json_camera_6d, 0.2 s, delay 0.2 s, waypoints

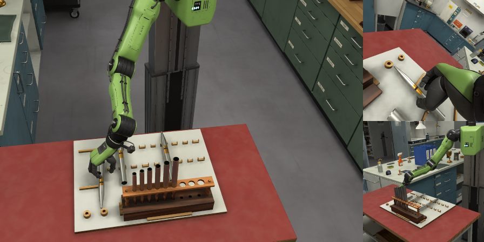R -286 192 1513, 3 69 72, -93 28 -23, 29, tips 15 25 124, 24 69 126, 6 69 125, -9 40 66. Base. Camera 2167, 6 -73 -68
{"arm": {"position": [-0.286, 0.192, 1.513], "rotation": [0.360, 0.664, -0.655, -0.932, 0.278, -0.232], "gripper": 0.029, "thumb": [0.015, 0.025, 0.124], "index": [0.024, 0.069, 0.126], "middle": [0.006, 0.069, 0.125], "ring": [-0.009, 0.040, 0.066]}, "base": [0.000, 0.000, 0.000]}

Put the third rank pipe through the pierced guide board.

{"arm": {"position": [-0.305, 0.192, 1.526], "rotation": [0.164, 0.691, -0.704, -0.986, 0.144, -0.089], "gripper": 0.029, "thumb": [0.015, 0.025, 0.124], "index": [0.024, 0.069, 0.126], "middle": [0.006, 0.069, 0.125], "ring": [-0.009, 0.040, 0.065]}, "base": [0.000, 0.000, -0.001]}
